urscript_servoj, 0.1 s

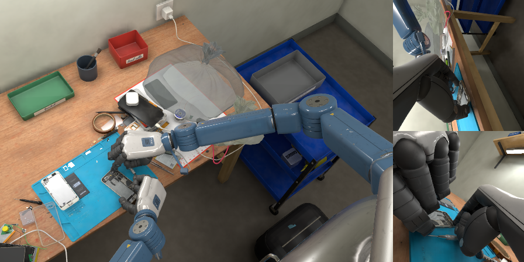R joints 55 26 -91 78 11 9 48, 748 125 19, 25 55 -80, 34 72 61, 0, tips 29 62 114, 24 72 178, 9 62 106, -14 57 94, -31 55 85. L joints 30 48 -72 118 -7 -42 1, 639 126 19, 73 20 -66, -26 96 0, 38, tips 19 -24 176, 20 -105 178, 9 -62 94, -14 -59 84, -30 -58 76. Torso joints 419. Camera 178 408 1323, 35 -40 -85, -59 -79 13
servoj([0.9568, 0.4542, -1.5879, 1.3642, 0.1920, 0.1551, 0.8361]) # right
rq_move(255) # right
set_thumb([0.029, 0.062, 0.114]) # right
set_index([0.024, 0.072, 0.178]) # right
set_middle([0.009, 0.062, 0.106]) # right
set_ring([-0.014, 0.057, 0.094]) # right
set_little([-0.031, 0.055, 0.085]) # right
servoj([0.5266, 0.8441, -1.2563, 2.0587, -0.1226, -0.7263, 0.0193]) # left
rq_move(183) # left
set_thumb([0.019, -0.024, 0.176]) # left
set_index([0.020, -0.105, 0.178]) # left
set_middle([0.009, -0.062, 0.094]) # left
set_ring([-0.014, -0.059, 0.084]) # left
set_little([-0.030, -0.058, 0.076]) # left
set_torso([0.419])

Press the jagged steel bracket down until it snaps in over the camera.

servoj([0.9575, 0.4445, -1.5998, 1.3466, 0.1922, 0.1500, 0.8393]) # right
set_index([0.025, 0.066, 0.176]) # right
set_middle([0.009, 0.062, 0.105]) # right
servoj([0.5268, 0.8443, -1.2573, 2.0569, -0.1187, -0.7226, 0.0203]) # left
rq_move(211) # left
set_thumb([0.022, -0.030, 0.176]) # left
set_index([0.021, -0.100, 0.177]) # left
set_ring([-0.015, -0.059, 0.084]) # left
